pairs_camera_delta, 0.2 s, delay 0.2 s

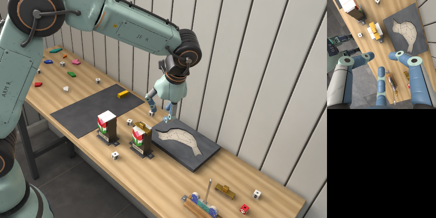R -2 7 946, -22 63 74, 96 27 6, 37, tips 0 -27 147, 23 13 146, -23 13 147. Base. Camera 820, 8 -79 -61

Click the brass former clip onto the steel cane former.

position x=+83 y=+47 z=-25 rotation rx=-6.1 ry=+13.5 rz=+9.4 grip=+1 thumb thumb_x=+0 thumb_y=-1 thumb_z=+1 index index_x=+1 index_y=+0 index_z=+0 middle middle_x=+0 middle_y=+0 middle_z=+0 | base forward=+0 left=+0 turn_left=+0.0
